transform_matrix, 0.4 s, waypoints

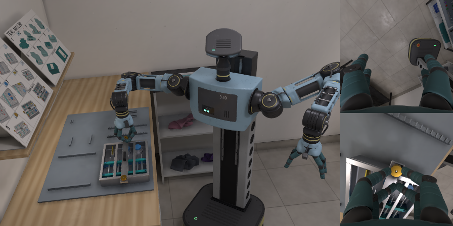R 377 -352 67, 0 0 -100, -86 51 0, 17, tips 18 -17 130, 19 17 131, -19 5 126, -19 -5 126. L 252 441 110, 0 0 -100, 0 -100 0, 112, tips 19 66 131, 19 -66 131, -19 -66 131, -19 66 131. Base. Camera 1334 570 980, -71 -49 -51, -53 84 -6
right matrix: -0.514 -0.858 -0.002 0.377 -0.858 0.514 0.003 -0.352 -0.001 0.003 -1.000 0.067; gripper: 0.017; thumb: 0.018 -0.017 0.130; index: 0.019 0.017 0.131; middle: -0.019 0.005 0.126; ring: -0.019 -0.005 0.126
left matrix: 1.000 0.001 -0.001 0.252 0.001 -1.000 -0.001 0.441 -0.001 0.001 -1.000 0.110; gripper: 0.112; thumb: 0.019 0.066 0.131; index: 0.019 -0.066 0.131; middle: -0.019 -0.066 0.131; ring: -0.019 0.066 0.131
base: 0.000 0.000 0.000

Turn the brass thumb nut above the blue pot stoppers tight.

right matrix: -0.997 0.077 -0.006 0.384 0.077 0.997 0.001 -0.369 0.006 0.001 -1.000 0.068; gripper: 0.003; thumb: 0.018 0.008 0.118; index: 0.019 -0.019 0.109; middle: -0.019 -0.016 0.113; ring: -0.019 0.017 0.112
left matrix: 1.000 0.001 -0.001 0.252 0.001 -1.000 -0.001 0.440 -0.001 0.001 -1.000 0.110
